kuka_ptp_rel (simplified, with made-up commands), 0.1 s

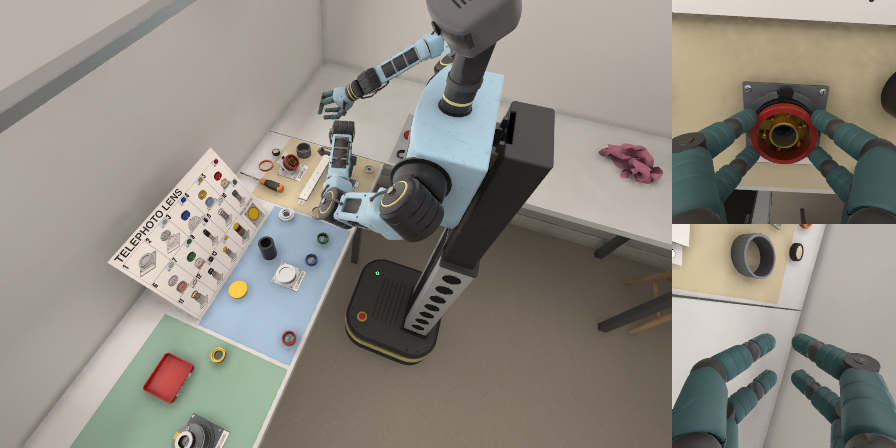R joints 66 88 -94 124 -155 33 -125, 500 -341 160, 74 8 -67, 64 24 73, 13, tips 19 -15 131, 19 14 131, -19 14 131, -19 -14 131. L joints 41 -13 -74 70 35 -95 166, 348 -141 37, 0 1 -100, 3 -100 -1, 44, tips 19 30 131, 19 -30 131, -19 -30 131, -19 30 131. Torso joints 786. Base. Camera 70 616 937, 21 -52 -83, -93 -37 0

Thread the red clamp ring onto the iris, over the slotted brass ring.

R: GRIP(12.6)
L: PTP_REL {A1 0.30, A2 -0.01, A3 -0.36, A4 -0.10, A5 0.43, A6 0.16, A7 -2.01}
L: GRIP(29.7)
